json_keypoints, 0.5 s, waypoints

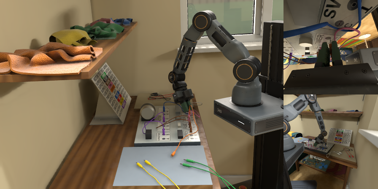R 284 -193 75, -4 55 -84, -100 -10 -2, 10. Base. Camera 1025 1191 676, -32 -90 -31, -93 35 -6
{"arm": {"points": [288.0, -258.3, 175.7, 298.4, -191.3, 75.6, 268.8, -194.1, 75.1]}, "base": [0.0, 0.0, 0.000]}

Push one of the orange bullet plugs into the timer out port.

{"arm": {"points": [291.6, -258.0, 175.7, 298.0, -191.3, 75.6, 278.1, -193.2, 75.1]}}
